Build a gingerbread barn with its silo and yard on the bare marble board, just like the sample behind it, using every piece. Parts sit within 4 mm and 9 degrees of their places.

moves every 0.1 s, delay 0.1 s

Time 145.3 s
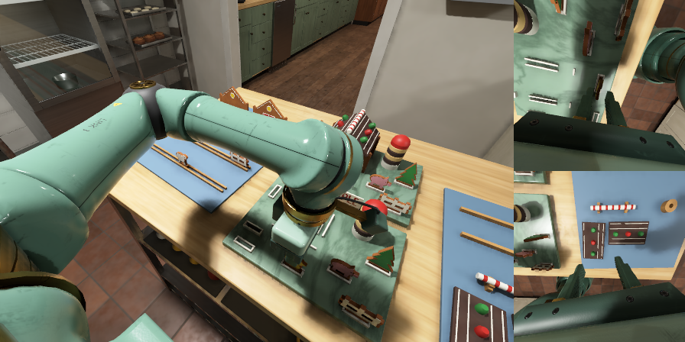C544 R593574271500600500594500467055e624528206 L517594302500600501443501418023e455546340 E534543

L500490500
L499496500
hold
hold
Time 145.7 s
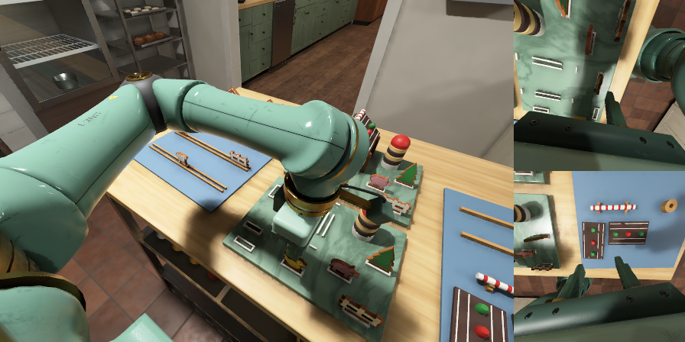C544 R593574271500600500594500467055e624528206 L517591302500600500443500418023e456545340 E534543

L500500499
B499502498
B498508494
B496514488
B494520483
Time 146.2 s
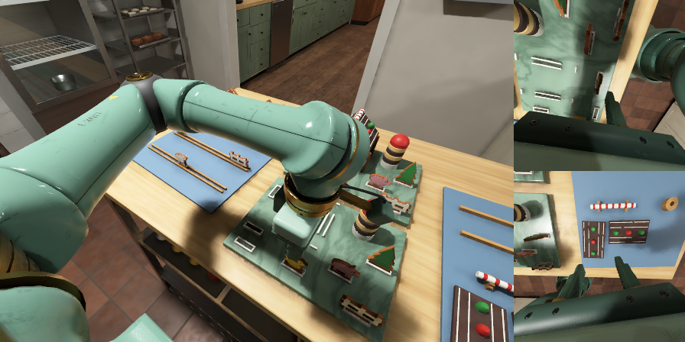C543 R592574271499600500594501467055e624528207 L517591302500600500443500418023e455545340 E534543

B492527479
B491533473
B490537469
B488542466
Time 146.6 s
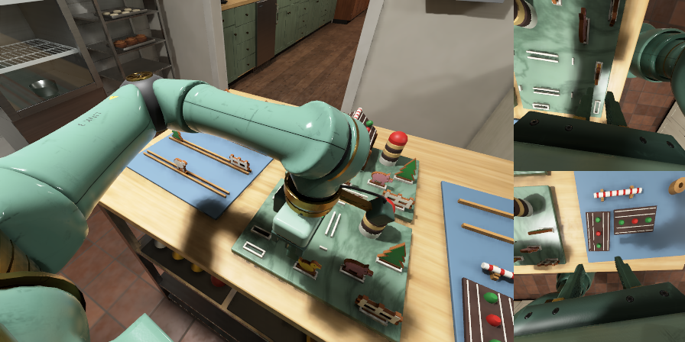C544 R593574271500600500594500467055e624528206 L517591302500600500443500418023e456545340 E534543

B487547462
B486550459
B486553456
B486555455
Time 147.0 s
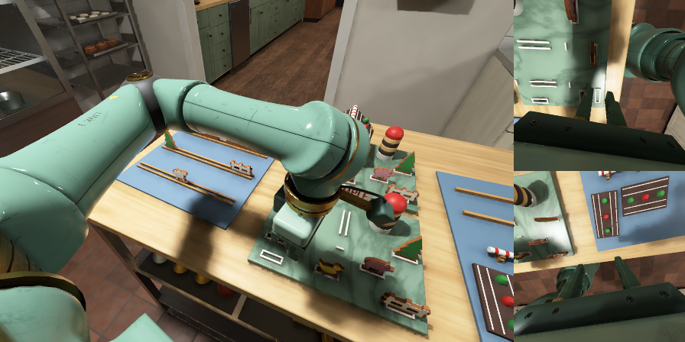C544 R593574271500600500594500467055e624528206 L517591302500600500443500418023e456545340 E534543

B485556455
B485556454
B485556454
B485555456
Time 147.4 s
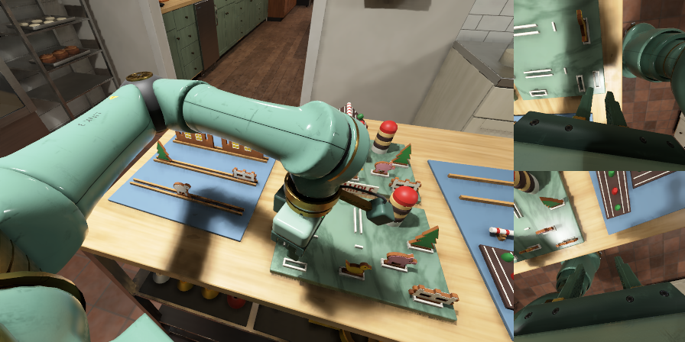C544 R593574271500600500594500467055e627528208 L517591302500600500443500418023e457545339 E534543

B486553457
B487550459
B487546462
B488543465
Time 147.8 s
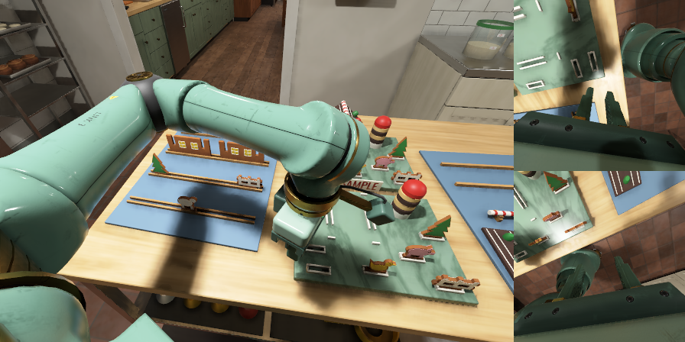C544 R593574271500600500594500467055e626528207 L517591302500600500443500418023e457545339 E534543

B489539468
B491533473
B492527478
B494520483
